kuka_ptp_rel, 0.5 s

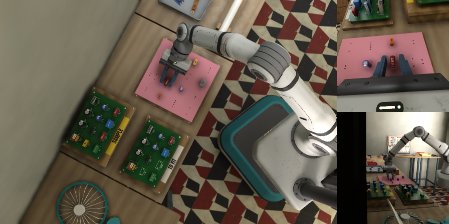R joints -15 51 87 55 67 45, 577 309 23, -32 70 -64, 91 42 0, 29. Torso joints 446. Camera 373 453 1430, 7 -5 -100, -61 -79 0

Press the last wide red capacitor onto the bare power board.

PTP_REL {A1 0.00, A2 0.07, A3 0.12, A4 0.07, A5 -0.08, A6 -0.16}
GRIP(0.2)
